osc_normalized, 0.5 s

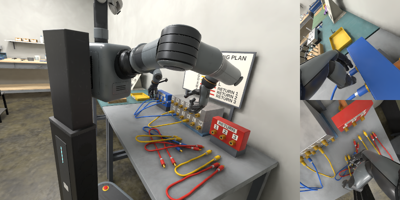R 304 -370 1056, 10 86 -49, -6 -49 -87, 48, tips 17 14 123, 26 79 124, 6 79 125, -13 40 67. L 638 75 904, -10 -22 -97, -40 -88 24, 30, tips 17 -25 124, 26 -71 125, 6 -71 124, -13 -41 63. Base. Camera -397 -628 1279, 77 56 -30, 60 -80 8

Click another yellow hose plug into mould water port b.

[0.000, 0.000, 0.000, 0.000, 0.000, 0.000, 0.00, 0.000, 0.000, 0.000, 0.000, 0.000, 0.000, 0.000, 0.000, 0.000, 0.000, 0.000, 0.000, -0.183, 0.076, 0.161, 0.137, -0.066, -0.015, 0.16, 0.000, -0.007, -0.001, -0.001, 0.008, 0.001, 0.000, 0.009, -0.004, 0.000, 0.000, 0.000, -0.001, 0.000, 0.001]
